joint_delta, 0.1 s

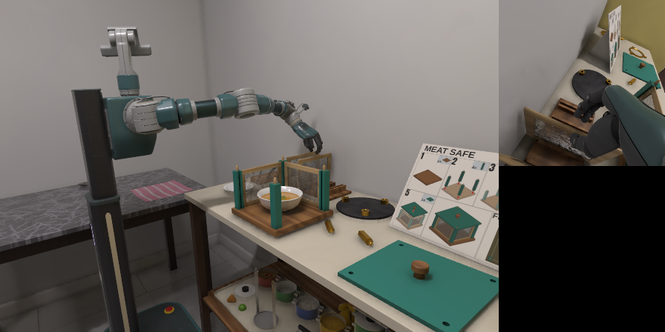R joints 95 17 -111 44 67 -84 126, 763 -239 189, 30 0 -95, 0 -100 0, 24, tips 15 27 124, 24 66 125, 7 67 126, -10 41 66, -21 39 60. Torso joints 698. Base. Camera -255 -1238 476, 54 81 -24, 82 -56 -5

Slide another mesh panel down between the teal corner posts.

R492496501491497506499501t500499500i500500500m500500500r500500500l500500500
